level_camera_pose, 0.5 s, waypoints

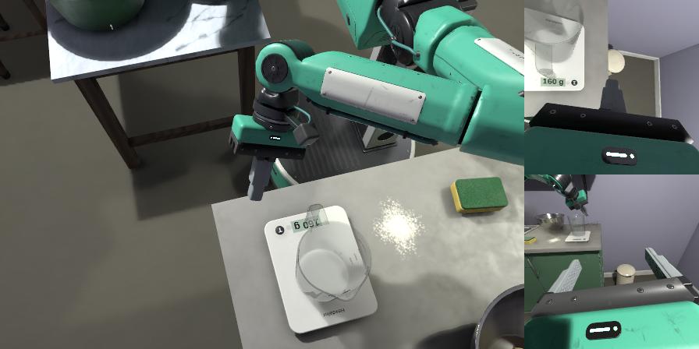R -240 653 781, 15 7 -99, -97 -18 -16, 110. L -3 665 268, -21 75 -63, -94 -33 -8, 0. Camera 860, 1 91 41, 100 -1 0
R440663445515507401403482484110 L499666317479575437406467492000

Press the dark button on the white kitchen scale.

L508687325501586449410478463000
